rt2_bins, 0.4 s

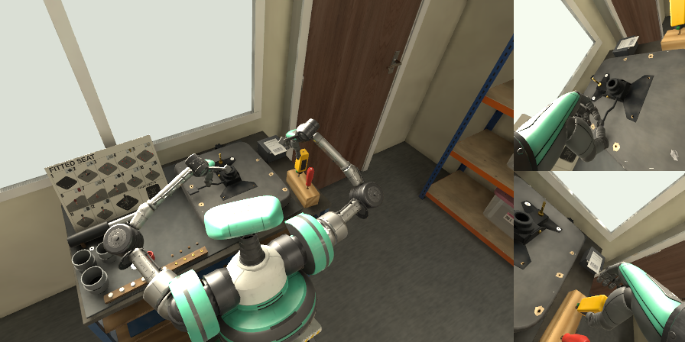R 490 -430 1015, -2 -14 -99, 99 -14 0, 62, tips 15 9 124, 21 85 126, 4 86 125, -12 86 122, -28 87 110. L 546 -58 976, 4 1 -100, -81 58 -2, 5, tips 18 -32 107, 18 -60 108, 6 -44 64, -10 -42 57, -22 -41 52. Base. Camera -295 251 1914, 60 -38 -71, -52 -85 2

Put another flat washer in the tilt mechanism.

0 128 128 128 128 128 128 90 128 128 128 128 128 128 128 128 128 128 128 128 128 128 128 129 105 93 129 126 71 255 128 128 128 128 128 128 128 128 128 128 128 128 128 128 128 128 128 128
